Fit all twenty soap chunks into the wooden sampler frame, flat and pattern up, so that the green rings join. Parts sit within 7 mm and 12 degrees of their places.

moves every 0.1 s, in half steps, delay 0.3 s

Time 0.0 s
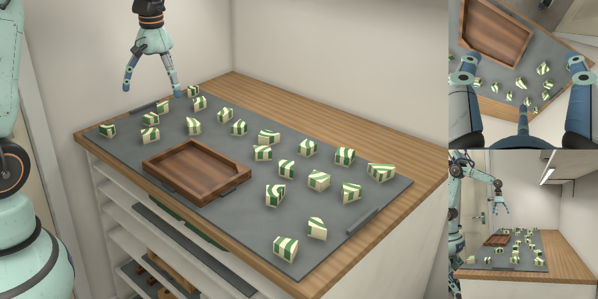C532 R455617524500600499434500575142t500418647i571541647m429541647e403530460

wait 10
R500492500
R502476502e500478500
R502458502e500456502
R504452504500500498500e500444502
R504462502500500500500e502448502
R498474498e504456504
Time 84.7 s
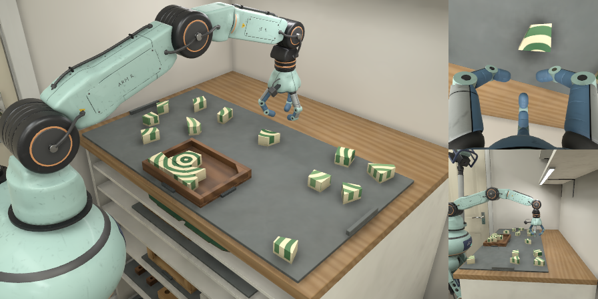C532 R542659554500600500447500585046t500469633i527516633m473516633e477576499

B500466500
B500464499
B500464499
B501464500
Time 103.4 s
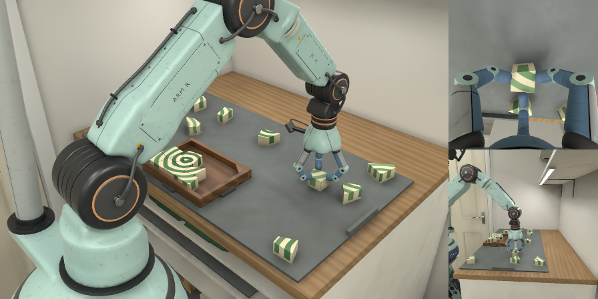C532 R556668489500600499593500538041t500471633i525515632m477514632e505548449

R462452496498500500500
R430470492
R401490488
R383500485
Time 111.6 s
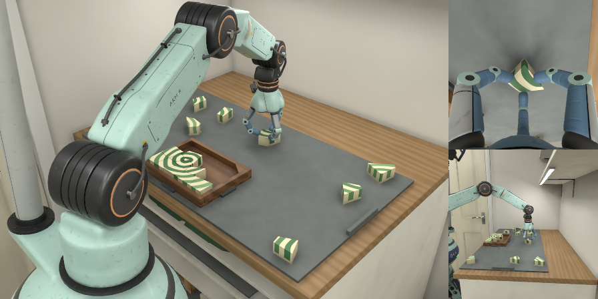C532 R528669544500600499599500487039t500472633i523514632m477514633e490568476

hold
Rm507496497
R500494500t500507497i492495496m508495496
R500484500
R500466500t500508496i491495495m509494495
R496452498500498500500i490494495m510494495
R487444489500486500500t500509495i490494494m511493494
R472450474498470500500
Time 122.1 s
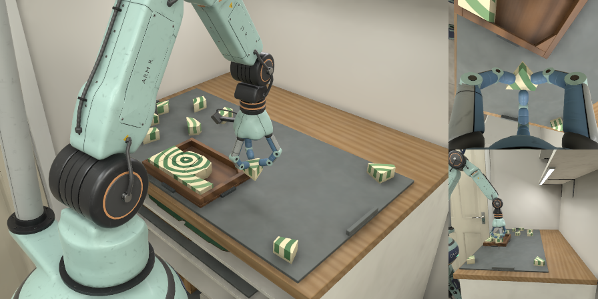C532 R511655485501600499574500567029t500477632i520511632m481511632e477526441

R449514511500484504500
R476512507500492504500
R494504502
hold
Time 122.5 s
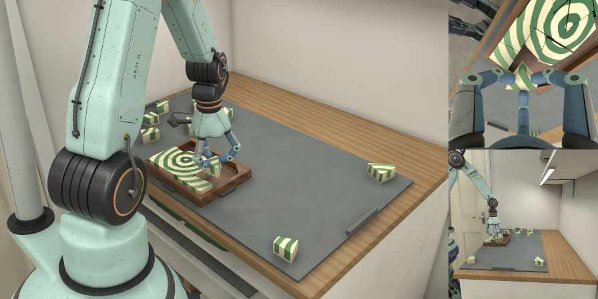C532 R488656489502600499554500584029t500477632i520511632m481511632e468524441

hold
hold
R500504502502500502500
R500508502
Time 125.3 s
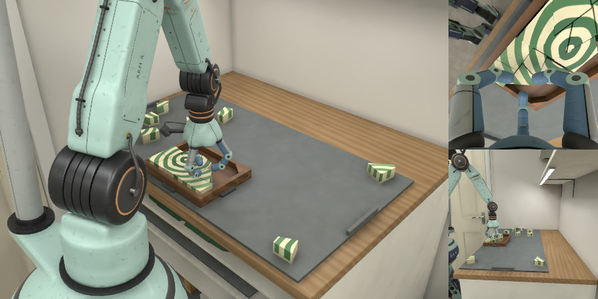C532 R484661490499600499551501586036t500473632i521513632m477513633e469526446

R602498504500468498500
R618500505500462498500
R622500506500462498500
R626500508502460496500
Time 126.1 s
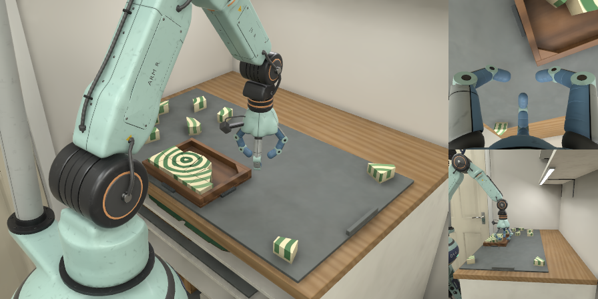C532 R522657492499600501512499599046t500469633i526515633m473515633e483530445

R624500506500460496500
R622500508500460496500
R624500508500460494500
R622500508500462494500
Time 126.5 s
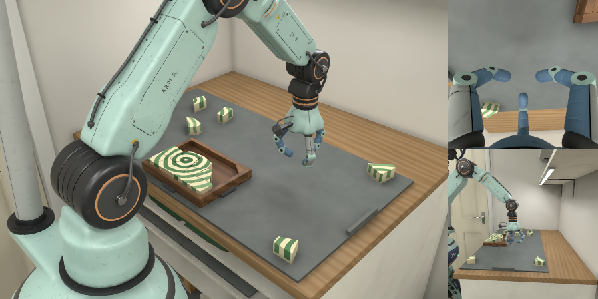C532 R548657493501600501482499598046t500469633i526515633m473515633e495539447

R622500508500462496500
R618502507500462496500
R610502507500464494500
R582508505500474496500
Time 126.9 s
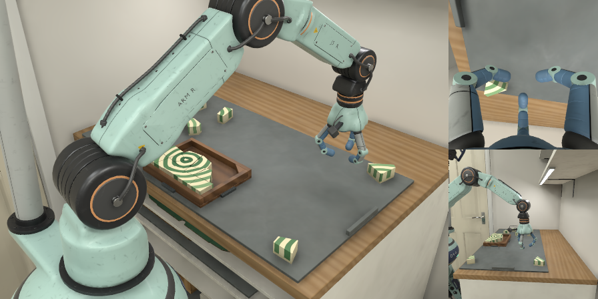C532 R575657495502600502454499589046t500469633i526515633m473515633e509553449

R550514503500484496500
R524512503
R508504502500498498500
hold
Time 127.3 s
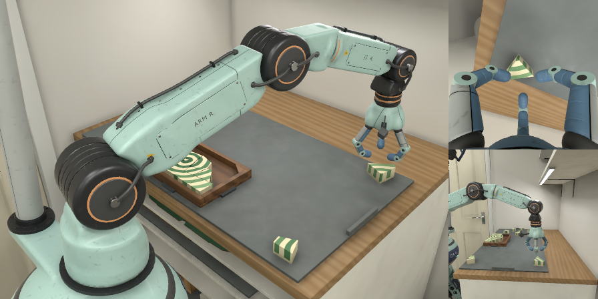C532 R596658496503600502435500576046t500469633i526515633m473515633e521573450

hold
R500512500
R500524500
R500536500
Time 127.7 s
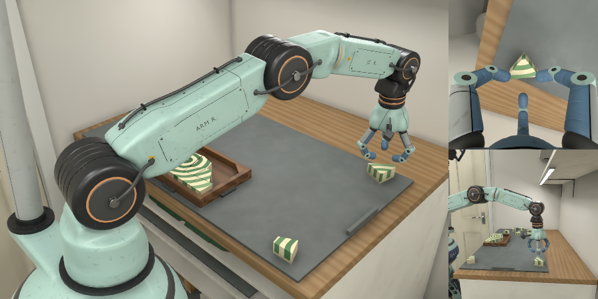C532 R598659496504600502433501574046t500469633i526515633m473515633e523578450

R500540500
R500534502
R500522502
R500510500
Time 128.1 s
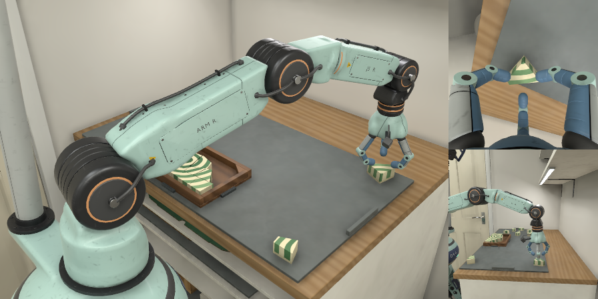C532 R598665496504600502433501574046t500469633i526515633m473515633e524580450

hold
hold
hold
Rt500504500i495497500m505497500
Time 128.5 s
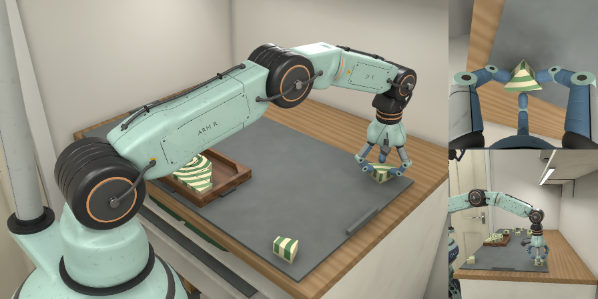C532 R598669496504600502433501574046t500469633i526515633m473515633e524582451

R500502500t500510500i490494500m510494500
Rt500507500
Ri495497500m505498500
Rt500500499i498498498m503499498
Rt500503497i494497495m506497495
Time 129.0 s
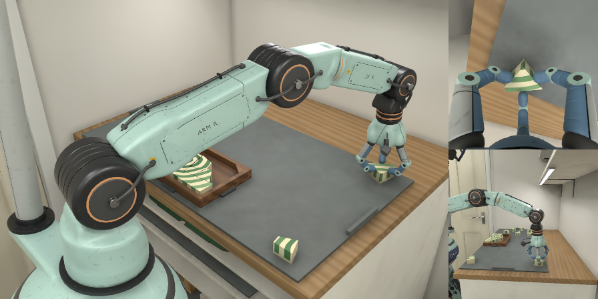C532 R598669496504600502433501574034t500475633i521512633m478512633e524582451

Ri495497496m506497496
R500500500
R500492500i494497497
R500482500t500504498i493497496m507496496
R500466500t500505498i492496496m508495496
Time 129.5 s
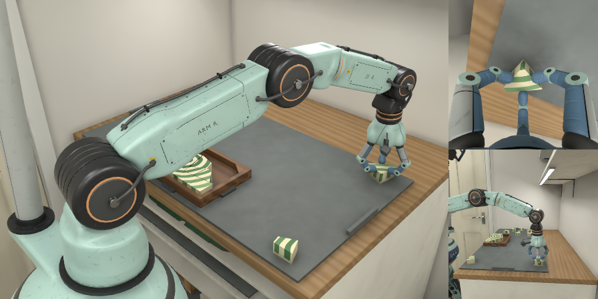C532 R598669496504600502433501574034t500474632i521512633m479512633e524582451

R496454500500502500500
R482446499500512500500t500506497i491495495m509495495
R462446498500524500500t500507496m510495494
R428466496500544500500i490495494m511494493
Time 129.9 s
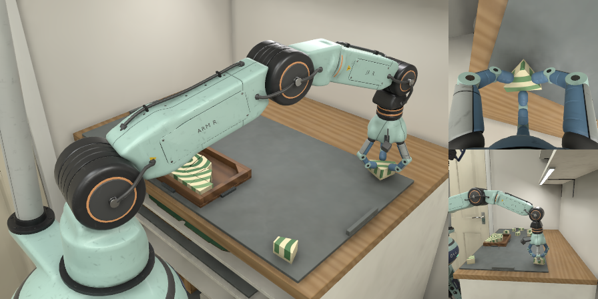C532 R598665496504600502433501574033t500474632i521512633m479512633e524580451

R398490494500562502500
R380498493500574502500
R372500492500580502500
R372500490500578502500
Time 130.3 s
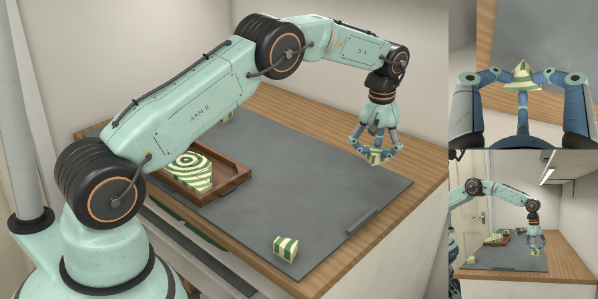C532 R589655496505600502448501586033t500474633i520512633m478512633e517565449

R374500490500578502500
R372500492500580502500
R372500492500580502500
R374500492500580502500
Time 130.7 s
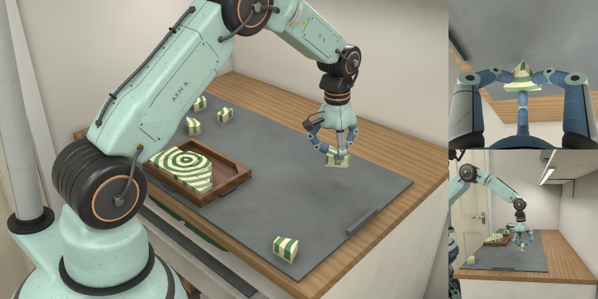C532 R563655494506600499503501600033t500474633i520512633m478512633e502545448

R374500492500580504500
R374500492500578504500
R376500492500576502500
R376502492500578502500
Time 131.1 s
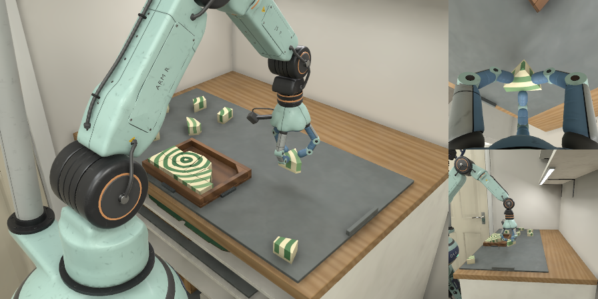C532 R535655492505600496559500581033t500474633i520512633m478512633e488534446

R388502493500570504500
R418508495500552504500t500508496i491494495
R448516499500534502500
R476514501500518502500
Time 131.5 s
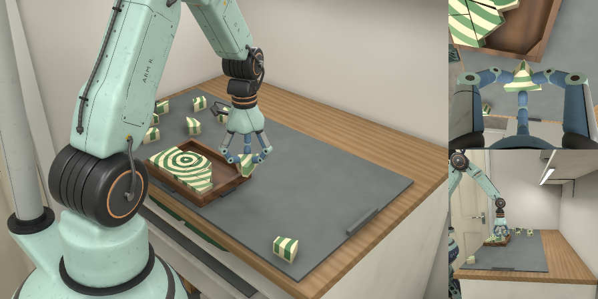C532 R507655490502600495594500534033t500474633i520512633m478512633e476527444

R494504502
R500500500500500502500
hold
R500500500
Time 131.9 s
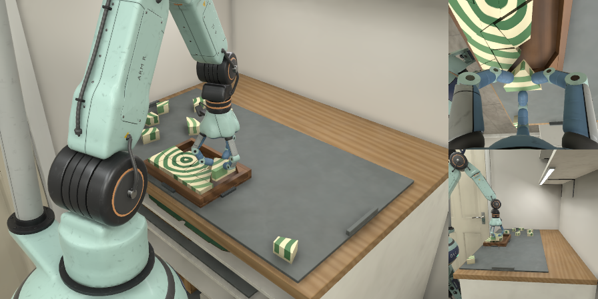C532 R495658489500600494600500506033t500474633i520512633m479512633e472526444

R498502502496496502500
R496504502494492502500
R496506502496494500500
R498506502
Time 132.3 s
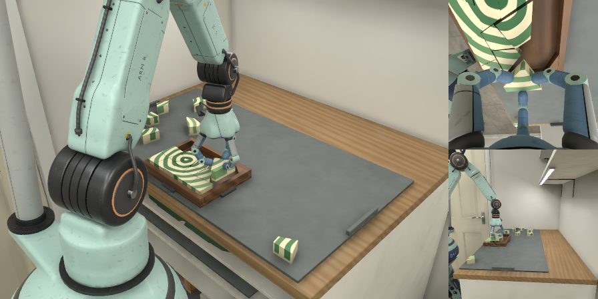C532 R494658489499600494600501506033t500474633i520512633m479512633e472526444

R500508500
R500508500
R500508498
R500506500
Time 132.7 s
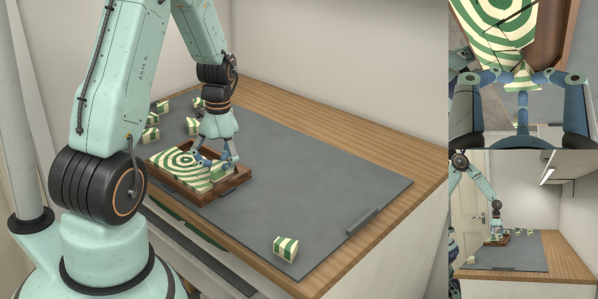C532 R494659489499600491599502510033t500474633i520512633m479512633e472527446

R498506502
R496504506
R496502504
R498504502
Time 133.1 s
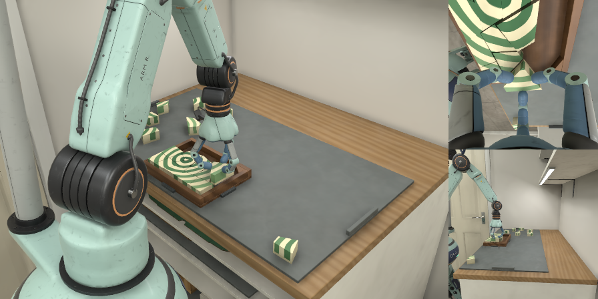C532 R494660489499600491600502510033t500474633i520512633m479512633e473528447

R500506500
R502508500
R500508500
R500508498m511493493
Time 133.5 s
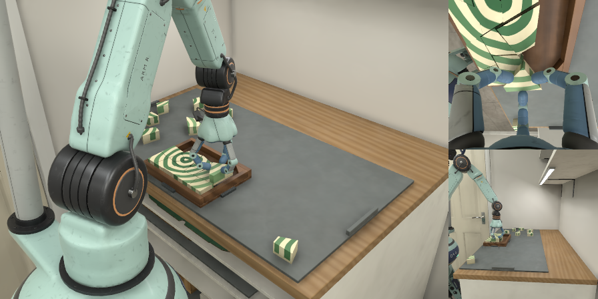C532 R493661490499600491600502510033t500474633i520512633m479512633e473529448

R500510498
R500510498
R500508498
R500508498
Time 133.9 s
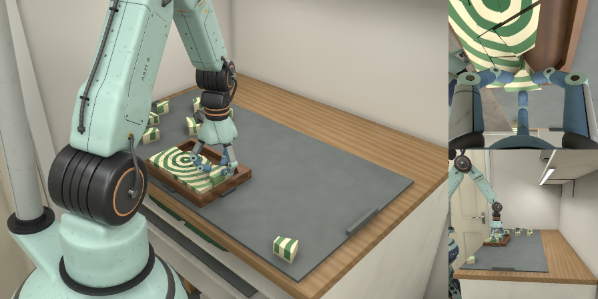C532 R493663490499600491600502510033t500474633i520512633m479512633e473529449

hold
hold
hold
Rt500504498i495497498m506496497
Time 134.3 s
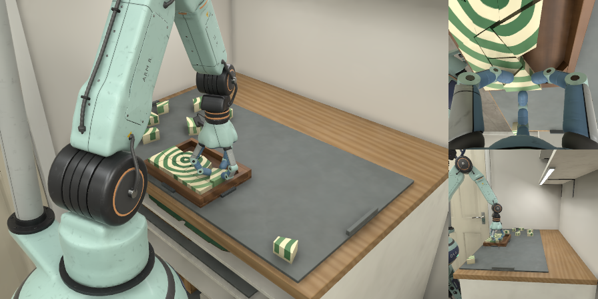C532 R493665489499600491600502510033t500474633i520512633m478512633e474530451

R500498498t500501500i499500500m501500500
R500492498t500498500i502501500m498501500
R500486500t500495500i504502500m496502500
R500472500t500494500i507504500m494504500
R498464502t500496500
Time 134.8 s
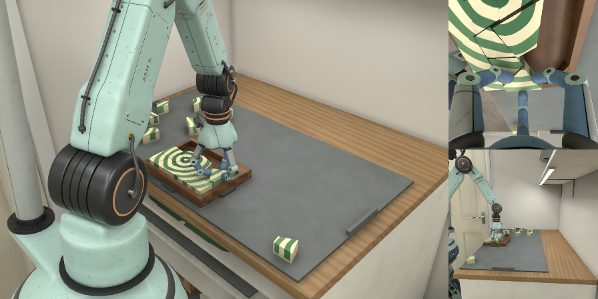C532 R493665489499600491600502510034t500474633i520512633m478512633e474530451

R487468511500496500500t500499500
R476478529500494500500
R455488553502492500500m500500499
R437498572502488500500
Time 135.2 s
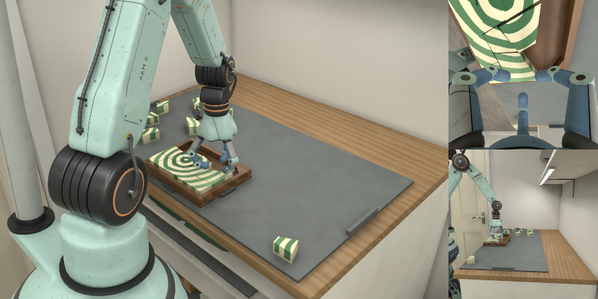C532 R493659489499600492599501510046t500469633i526515633m473515633e472528447

R429502582502486502500
R424500588504486502500
R422500587506484502500
R424500588504484500500
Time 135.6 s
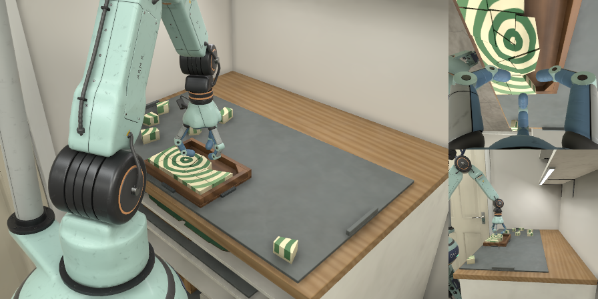C532 R482657502500600492598501518047t500469633i527516633m473515632e467528450

R425500586504486500500
R422500587504486502500
R422500589506484502500
R427500586506484500500
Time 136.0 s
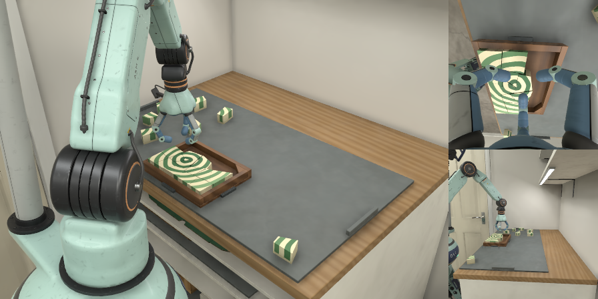C532 R466657521501600494596501529047t500469633i527516633m473515632e460534460

R429500582504486500500
R433500578504486500500
R448508561504490502500
R466514538502494502500
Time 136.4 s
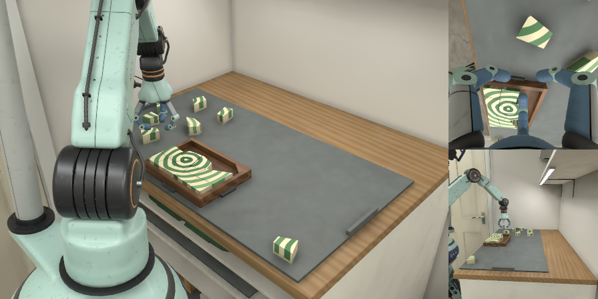C532 R449657540501600497592500540047t500469633i527516633m473515632e452542471

R487510515502496500500
R496504504
R500500500
hold
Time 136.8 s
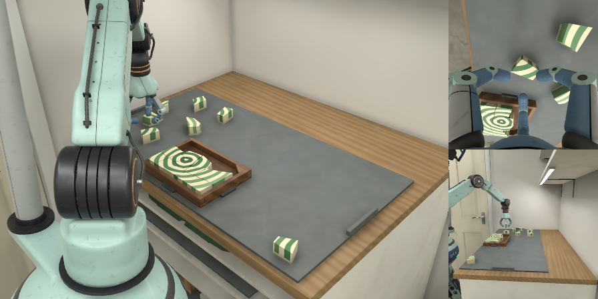C532 R439659552501600498589500546047t500469633i527516633m473515632e446551478

R502502500
R502510500
R502522500
R502534500
R500540500
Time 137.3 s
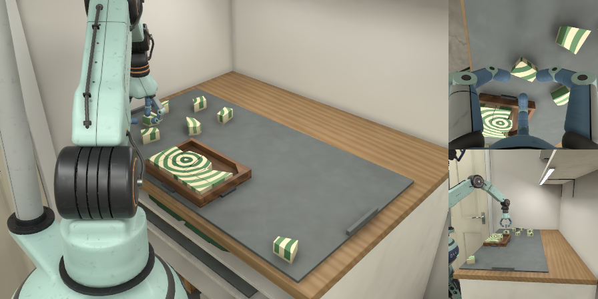C532 R439659552501600499589500547047t500469633i527516633m473515632e446552478

R500532500
R500522500
R500510500
hold
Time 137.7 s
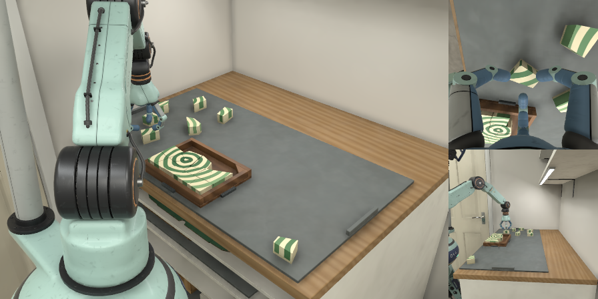C532 R440666552501600499589500547047t500469633i527516633m473515632e446555481

R500500500
hold
Rt500504500i494497500m505497501
Rt500510500i490494500m510494501
R500502500t500510500m510495500
Rt500505499i495497499m505497499
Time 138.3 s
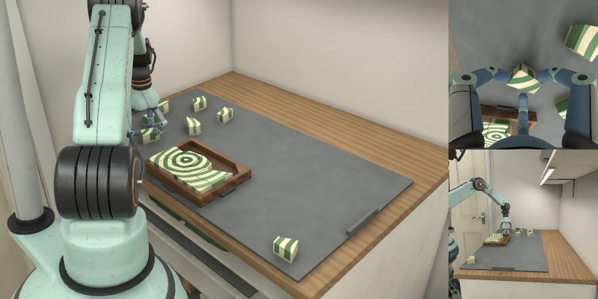C532 R440669552501600499589500547047t500469633i527516633m473515632e446556482

Rt500500498i496498497m504498497
Rt500503496i492496494m508496494
Rt500506496i489494493m512494493
Rt500508497i488495493m512494493
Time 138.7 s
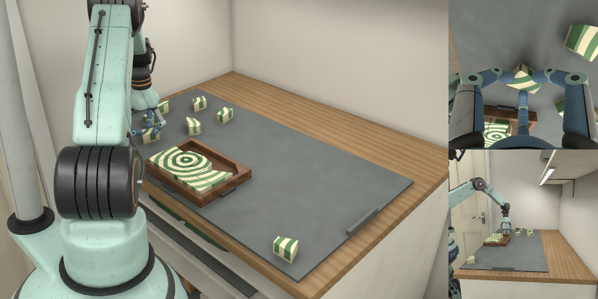C532 R440669552501600499589500547034t500475634i522512635m478512635e446556482

R500498500
R500492500
R500482500t500507496
R500466500i487495493
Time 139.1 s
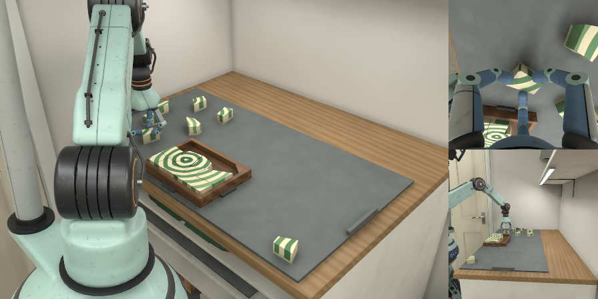C532 R440669552501600499589500547034t500475633i522511633m478512633e446556482

R500454498500498500500
R506448494500488500500
R517452485500474500500
R532470472500450500500
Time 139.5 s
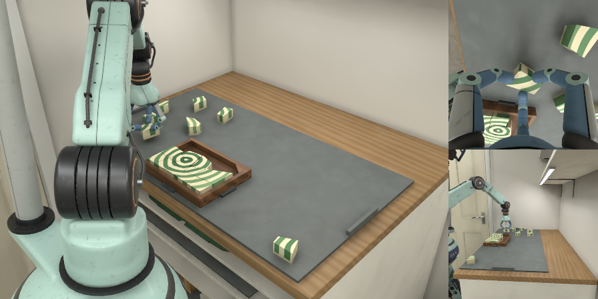C532 R440664552501600499588500547034t500475633i522512633m478512633e446554480

R542490463500428500500
R549500457498418500500
R553500455498412500500
R553500453500412500500
